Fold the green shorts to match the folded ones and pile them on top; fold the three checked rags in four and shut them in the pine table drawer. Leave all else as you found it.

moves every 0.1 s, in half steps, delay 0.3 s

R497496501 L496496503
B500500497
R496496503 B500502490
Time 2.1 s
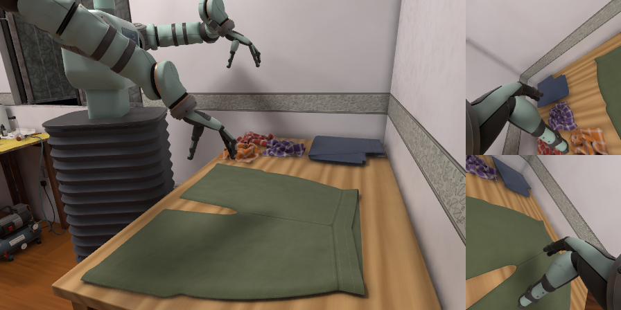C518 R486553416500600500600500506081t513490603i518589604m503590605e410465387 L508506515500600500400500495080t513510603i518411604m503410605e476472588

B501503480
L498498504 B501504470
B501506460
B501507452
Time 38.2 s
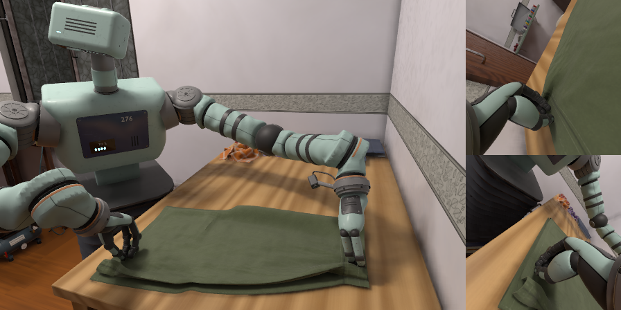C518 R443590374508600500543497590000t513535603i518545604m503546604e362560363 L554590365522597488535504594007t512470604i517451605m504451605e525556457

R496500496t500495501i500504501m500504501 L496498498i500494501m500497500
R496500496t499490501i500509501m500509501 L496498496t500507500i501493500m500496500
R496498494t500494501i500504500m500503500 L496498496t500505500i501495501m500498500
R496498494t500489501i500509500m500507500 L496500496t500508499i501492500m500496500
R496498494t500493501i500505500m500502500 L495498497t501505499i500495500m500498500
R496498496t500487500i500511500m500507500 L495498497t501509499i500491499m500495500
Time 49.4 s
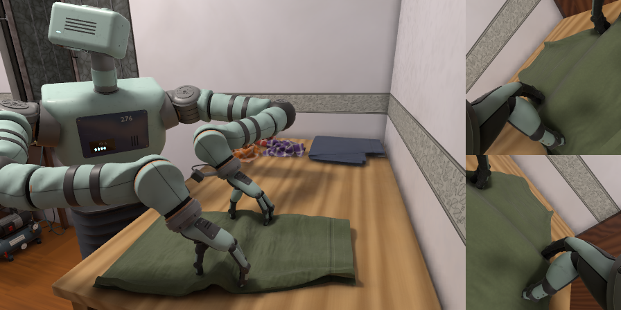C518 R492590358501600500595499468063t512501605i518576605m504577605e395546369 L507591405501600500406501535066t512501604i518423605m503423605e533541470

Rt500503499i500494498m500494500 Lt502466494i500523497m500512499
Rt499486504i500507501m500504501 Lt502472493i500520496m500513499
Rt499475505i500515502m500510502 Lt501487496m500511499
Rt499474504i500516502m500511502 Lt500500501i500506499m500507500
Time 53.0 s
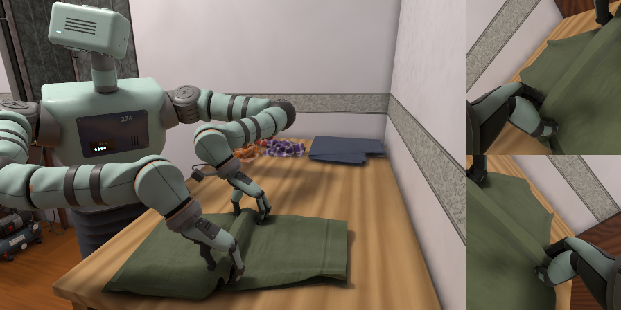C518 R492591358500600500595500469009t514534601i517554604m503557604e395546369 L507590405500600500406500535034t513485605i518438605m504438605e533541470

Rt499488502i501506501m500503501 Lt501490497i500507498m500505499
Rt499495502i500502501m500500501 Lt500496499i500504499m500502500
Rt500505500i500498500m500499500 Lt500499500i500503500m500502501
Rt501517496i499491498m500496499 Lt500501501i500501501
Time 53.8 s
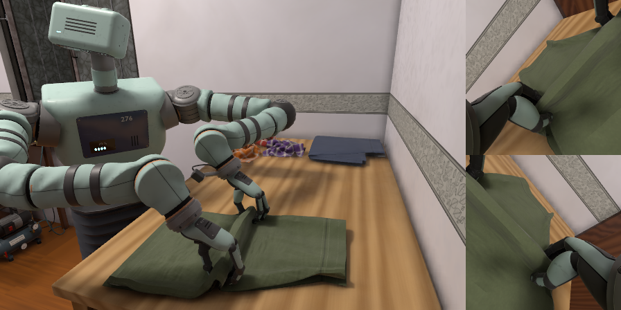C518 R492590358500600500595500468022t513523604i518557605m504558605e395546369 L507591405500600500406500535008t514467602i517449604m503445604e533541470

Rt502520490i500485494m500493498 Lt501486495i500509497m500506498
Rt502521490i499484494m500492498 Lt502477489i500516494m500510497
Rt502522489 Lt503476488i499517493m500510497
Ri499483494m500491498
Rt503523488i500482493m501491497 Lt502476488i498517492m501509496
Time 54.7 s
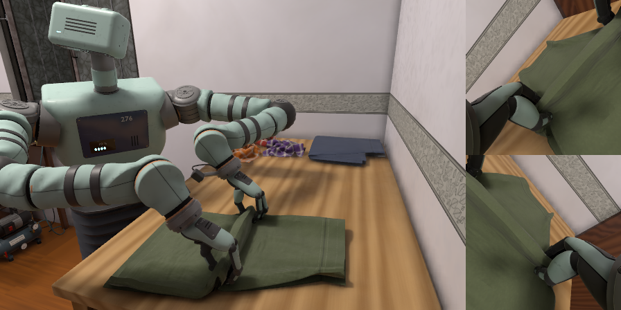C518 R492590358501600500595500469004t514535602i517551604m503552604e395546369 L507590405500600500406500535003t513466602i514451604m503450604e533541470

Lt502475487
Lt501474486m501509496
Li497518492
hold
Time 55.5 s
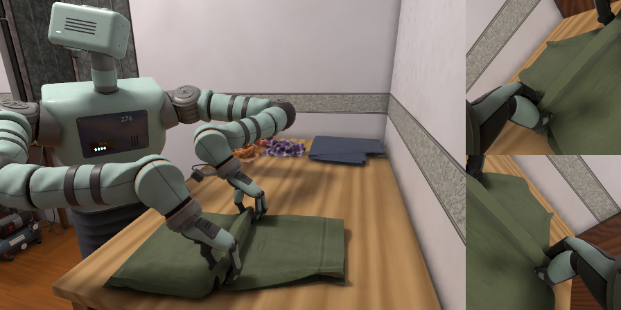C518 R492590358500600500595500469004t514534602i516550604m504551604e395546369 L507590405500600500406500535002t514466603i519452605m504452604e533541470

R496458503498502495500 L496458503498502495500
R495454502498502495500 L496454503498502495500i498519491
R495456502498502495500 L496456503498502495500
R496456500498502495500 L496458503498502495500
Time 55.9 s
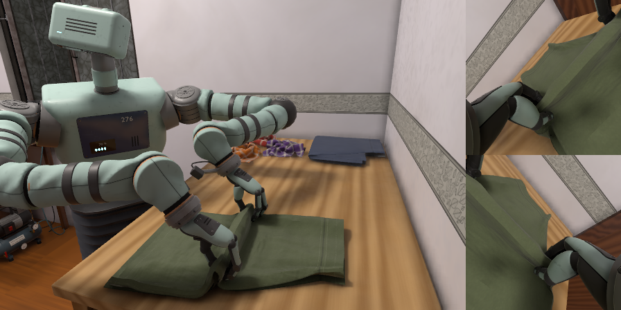C518 R492587358502600499595498468003t514534602i516550604m504550604e394545368 L507588405502600499407502536002t514466603i519452605m504452604e534539470

R497456501498502495500 L496456503498502495500
R497456501498502495500 L496456503498502495500
R496456500498502495500 L497456501498502495500e496464496
R496458500498504495500 L497456501
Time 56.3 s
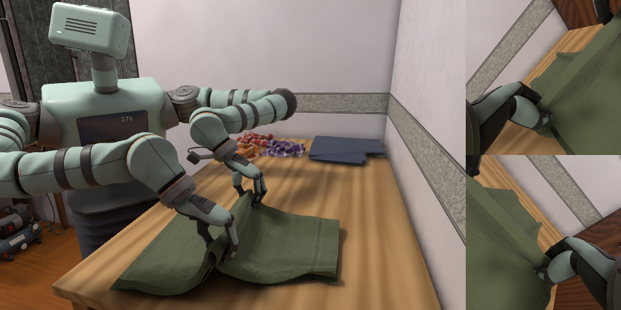C518 R492578358506600498594493467003t514534602i516550604m504550604e393540367 L507578405506600497407506537002t514466603i517452605m504452604e534532470

R496458500498504495500 L495456502500502496500
R497460501 L496460503498502495500e494464499
R497466501499502497500 L496466503498500495500
R497474501499502497500 L496474503
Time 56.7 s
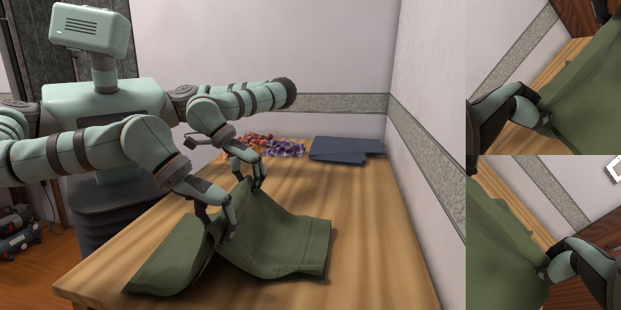C518 R491569358510599496593489465003t514534602i516550604m504550604e391537366 L507569405509600496408510538002t514466603i516451605m504452604e533524470

R496480500499500497500 L497482501499502497500
R496488500 L497488501
R497494501 L497494501500500500500
hold
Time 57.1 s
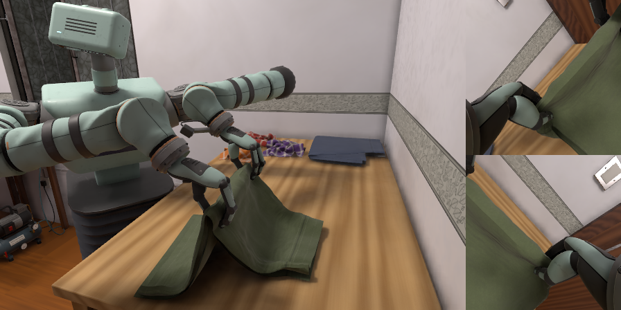C518 R492562358512599495592487464003t514534602i516550604m504550604e391533365 L507562406512599495409513539002t514466603i516451605m504452604e532517470

hold
hold
R496484500499502497500 L498482504499502497500
R496466500498504495500 L499466502497504496500
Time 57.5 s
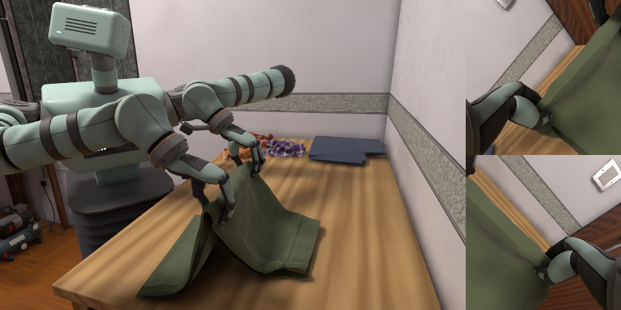C518 R492561358513599495592486464003t514534602i516550604m504550604e391533365 L507561405513599494409514540002t514466603i516451605m504452604e532516470

R494448499496506494500 L498450499496506494500e493468505
R493438496496508491500 L499438497497506492500e495464506
R493434496496508491500 L500432496496506491500
R494436495496508491500 L502436492496508491500
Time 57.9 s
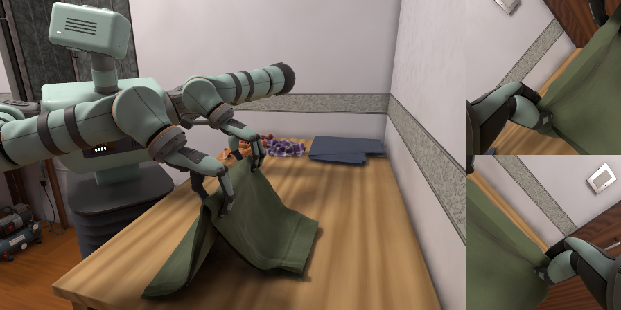C518 R491557358515599494591484462003t514534602i516550604m504550604e390531365 L507557405514599493410516541002t514466603i516451605m504452604e532515471

R495440493496508491500 L505440489496508491500
R492446494496508491500e497474501 L505446489496508491500
R492452494496508491500e493478501 L505452487496508491500
R493460492496508491500 L505458487494508490500
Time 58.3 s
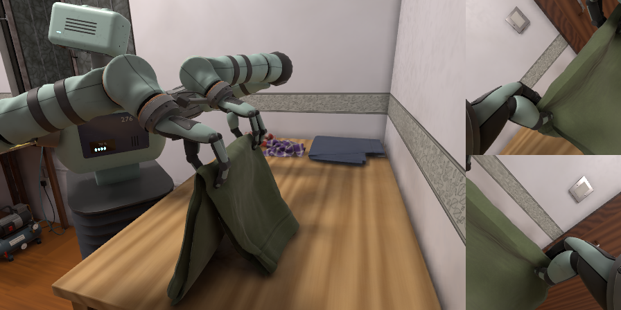C518 R491543357521597489588476458003t514534602i516550604m504550604e389525365 L508543403520597489414523546001t514466603i516451605m504452604e530508473

R493468492496510491500 L507468486494510490500
R493474492496512491500 L508474484493510492500
R494476490493512492500 L509476482492512494500
R494478490492512494500 L508478479492512494500
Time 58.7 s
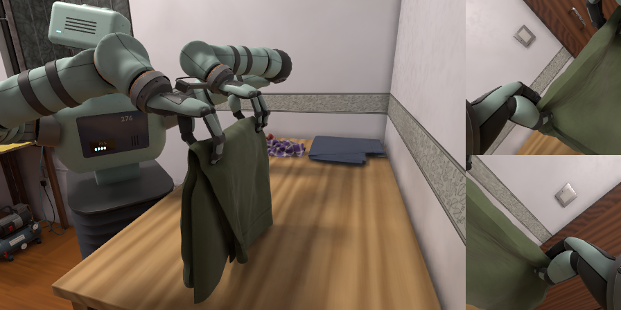C518 R490534355527595485583469453003t514534602i516550604m504550604e388520365 L510534400526595484419531550001t514466603i516451605m504452604e530506474

R495478488494514495500 L510478476493512492500
R496478487495514493500 L512478472493512492500e505530489
R496480487492512494500 L513480471492512494500e506536487
R496482485492512494500 L514480469492512494500e506536487
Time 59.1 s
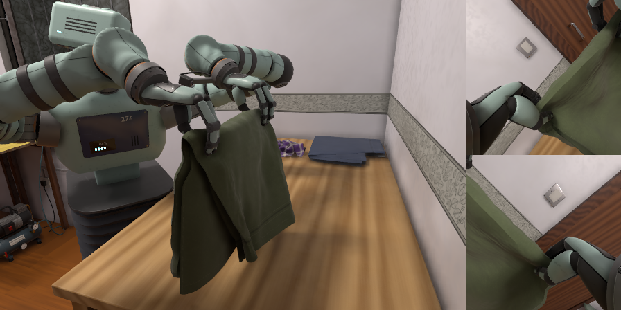C518 R489529352530593477576463447003t514534602i515550604m504550604e387518365 L513530395529593477425537555001t514466603i516451605m504452604e531509474

R499480484493514492500 L514478467492514494500
R497482483492514494500 L514482464492514494500
R498480481492514494500 L516482459493512492500
R499484479495512493500i501482492 L517484457493512492500
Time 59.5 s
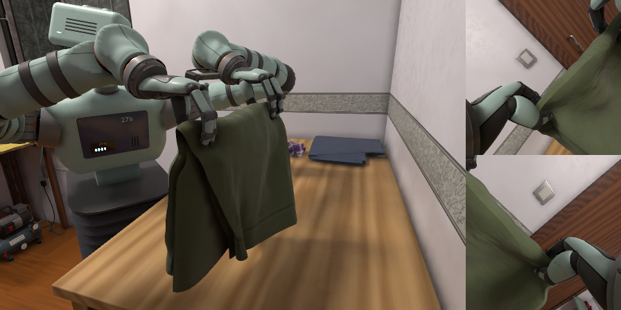C518 R489526348532590470569456442003t514535602i515550604m504550604e387517365 L517526387531590469432543560001t514466603i516451605m504452604e532515472

R500486478495512493500 L518486455492512494500
R500486478492514494500 L519486454490512493500
R500486478492514494500 L521486450490512493500
R499488475492514494500 L522486448492514494500
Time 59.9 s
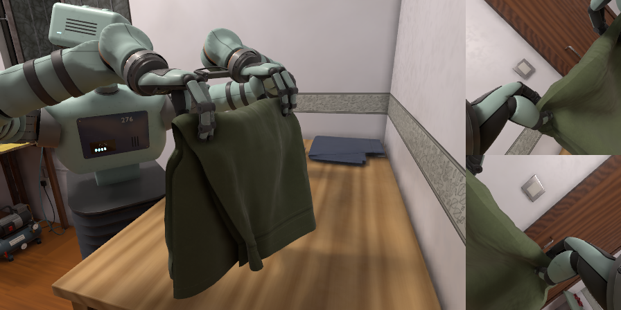C518 R490523343533587462561450438003t513535602i514550604m504550604e389516366 L521523377532587462441549564001t515466603i516451605m504452604e532519469

R500488473492512494500e513498506 L523488446492514494500
R502488474493512492500e514498507 L523488445490512493500
R502490474493514492500e516502508 L524488443490512493500
R501492471493514492500 L523490440492512494500
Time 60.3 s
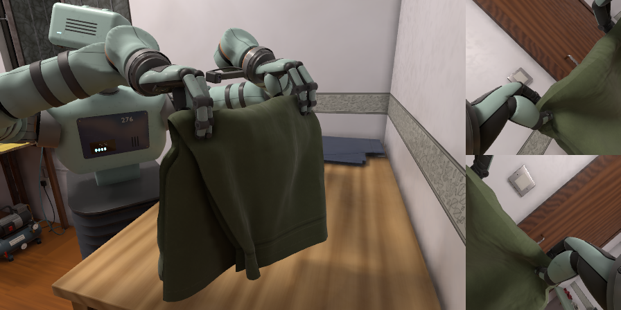C518 R491521336532583454552444435003t513535602i514550604m504550604e391516367 L527521365531583455449555566001t515466603i516451605m504452604e531523465

R502492470492512494500 L525492437492512494500
R502494470494512495500 L525492437490512493500e480504461
R501494471494512495500 L524492443492512494500e479500462
R500494478494510495500 L521492450492510494500e477500461
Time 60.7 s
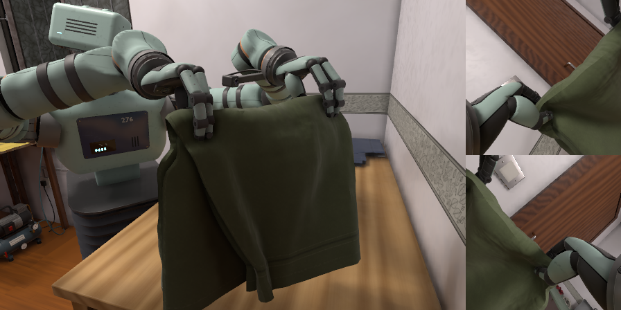C518 R492519329531579447542438433003t513535602i514550604m504550604e394516369 L533519352531579447458561567001t515466603i516451605m504452604e529525459

R499496484496508496500 L515494461493508496500
R497494487496506496500 L509496473495504497500
R496496494 L502496487
hold
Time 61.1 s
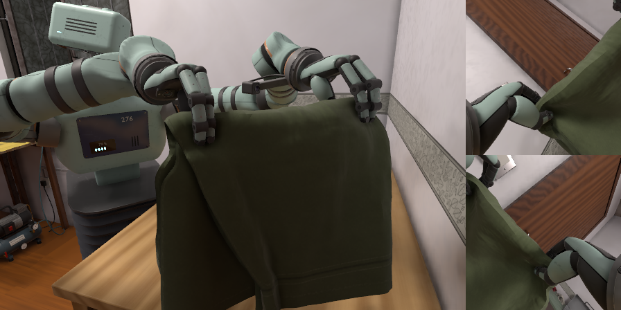C518 R493519323529575441534434433003t513535602i514550604m504550604e398516371 L539519338529575441466566567001t515465603i516451605m504452604e525526451

hold
hold
hold
hold
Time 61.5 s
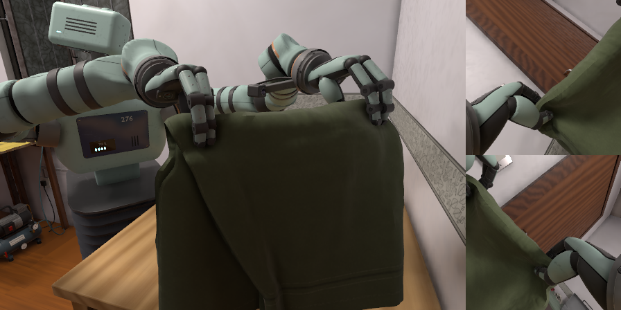C518 R493519321529574439532433433003t513535602i514550604m504550604e399517371 L540519335529574440468567567001t515465603i516451605m504452604e523526449

hold
L496496503500502500500e499474502
Le500448509
Le496442509
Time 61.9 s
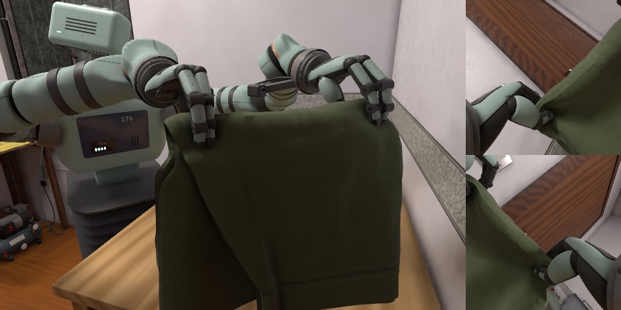C518 R493519321529574439532433433003t513535602i514550604m504550604e399517371 L540519336529574440468567567001t515465603i516451605m504452604e523526449

Le490444502
Le485442499
Le481446497
Re504504502 Le478450495
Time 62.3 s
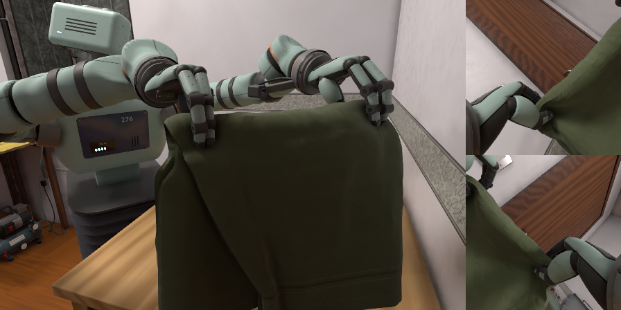C518 R493519321529574439532433433003t513535602i514550604m504550604e399517371 L540519335529574439468567567001t515465603i516451605m504452604e523517451

Le472450493
Le470454489
Le467458486
Le464462482
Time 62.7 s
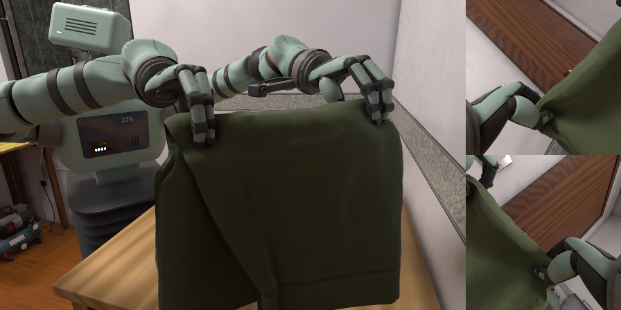C518 R493519321529574439532433433003t513535602i514550604m504550604e399517371 L540519335528574439468567567001t515465603i516451605m504452604e520504453

Le462464478
L496496503501498498500e460468478
Le470482480
hold
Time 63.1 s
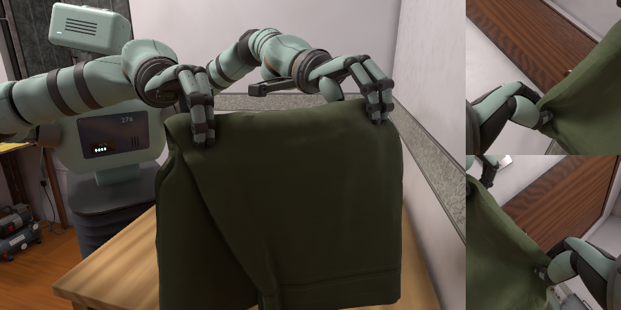C518 R493519321529574439532433433003t513535602i514550604m504550604e399517371 L540519335528574439468567567001t515465603i516451605m504452604e514493452

L498498504
hold
hold
hold
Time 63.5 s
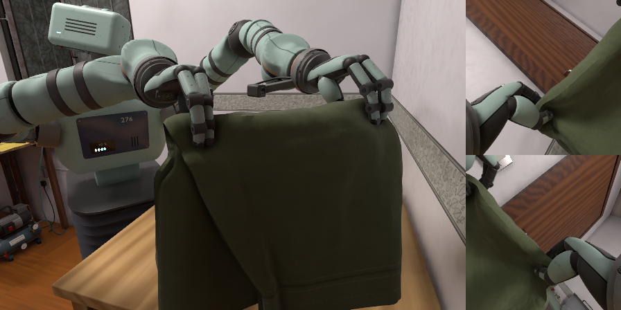C518 R493519321529574439532433433003t513535602i514550604m504550604e399517371 L540519335529574439468567567001t515465603i516451605m504452604e508488451

hold
hold
B499501505
B498503514
L499494506500500500500 B496506525
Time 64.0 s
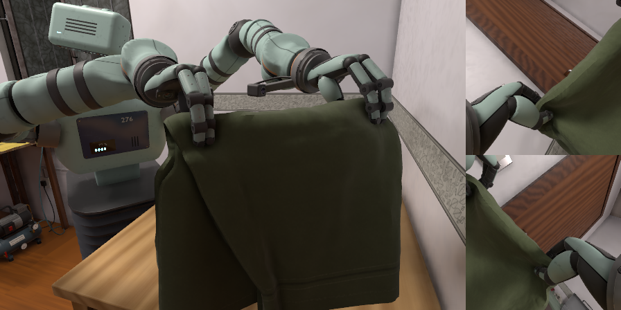C518 R493519321529574439532433433003t513535602i514550604m504550604e399517371 L540519336529574440468567567001t515465603i516451605m504452604e508488451

B494509534
L503496508 B492511543
B491512551
B490514559
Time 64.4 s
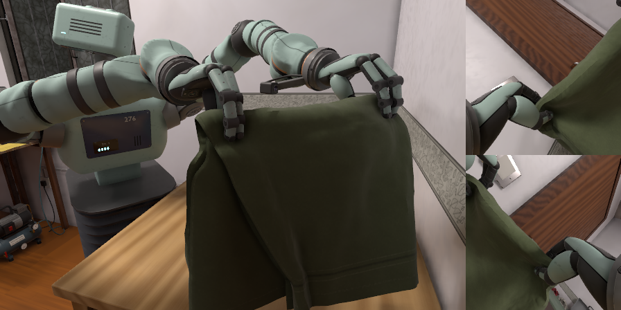C518 R503519328533574441536433435003t513535602i514550604m504550604e405517373 L549519345533574442465567565001t515465603i516451605m504452604e510488457

B488515565
B487516570
B487517574
B486518577
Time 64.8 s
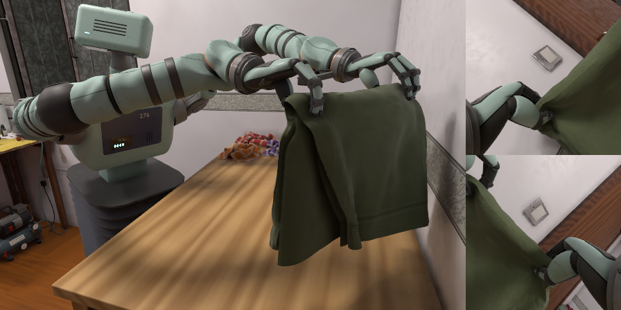C518 R531519356542574447546433442003t513535602i514550604m504550604e425517382 L574519380542574448454567559001t515465603i516451605m504452604e517488481

B485519578
B486518577
B486517576
L494496499 B487517574
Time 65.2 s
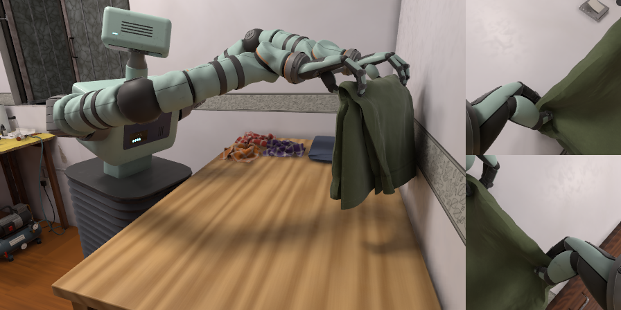C518 R562519400553574458558433454003t514535602i514550604m504550604e452517400 L598519434553574459442567546001t515466603i516451605m504452604e519488518

B488517569
B488515564
B489513558
B491512550
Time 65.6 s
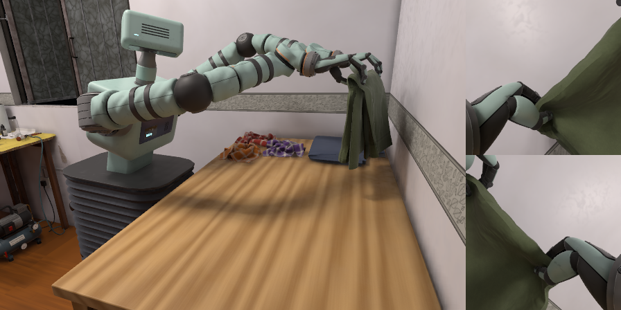C518 R581519451561574472567433469003t514535602i514550604m504549604e475517426 L609519492561574472433567532001t515466603i516451605m504452604e512488556

B493510541
B494508533
B496506523
B498503513
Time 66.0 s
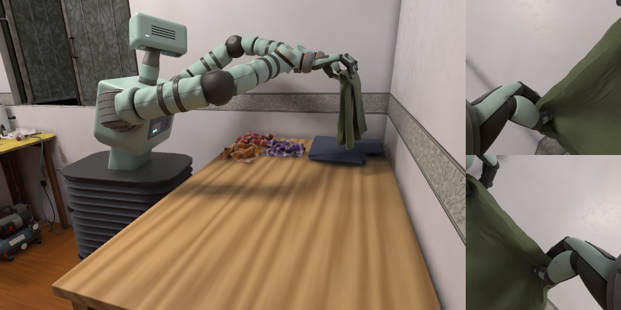C518 R588518490565574482571433481002t514535602i514550604m504549604e488517449 L608518535565574483428567520001t514466603i516451605m504452604e501488583

hold
hold
hold
hold
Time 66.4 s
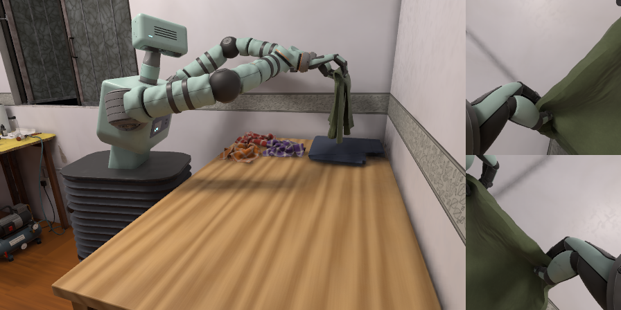C518 R589519505566574486573433485002t515535602i514550604m504549604e492517459 L606519551566574487427567515001t514466603i516451605m504452604e495488594

hold
hold
hold
B502500500
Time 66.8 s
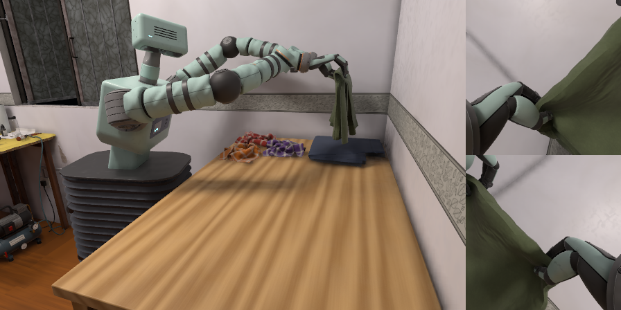C518 R589519504566574486573433485002t515535602i514550604m504549604e492517459 L606519550566574487427567515001t514466603i516451605m504452604e495488594

L495496497 B512501501
B525503502
B533505502
B535505502
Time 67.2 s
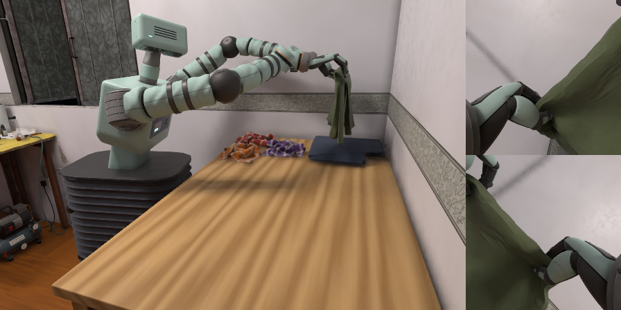C518 R589518504566574486572433485002t515535602i514550604m504549604e493517459 L606518550566574487427567515001t514466603i516451605m504452604e495488594

B529503502
B516502502
hold
hold
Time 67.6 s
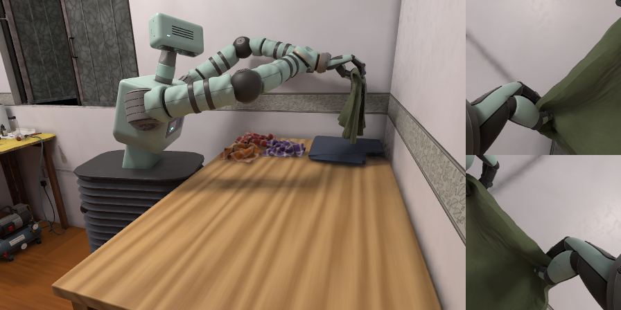C518 R606520505565574487573433486002t515535602i514550604m504549604e506517460 L622520551565575487427566515001t514466603i516451605m504452604e508488594

hold
hold
hold
hold
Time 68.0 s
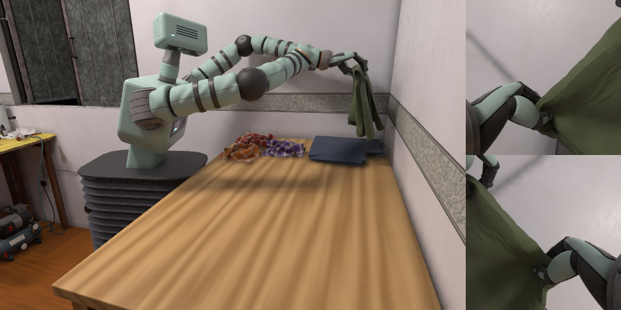C518 R605517506567573487572432486002t515535602i514550604m504549604e510517459 L621517552566574487428568515001t514466603i516451605m504452604e511487596

hold
hold
hold
L496496498
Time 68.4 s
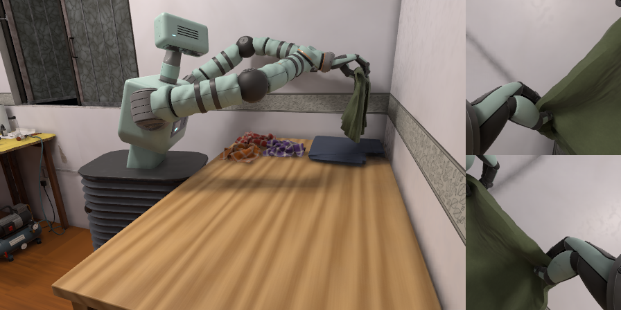C518 R607519506566574487573433486002t515535602i514550604m504549604e510517460 L623519552565575487427567515001t514466603i516451605m504452604e512488595

hold
R496496498
hold
hold
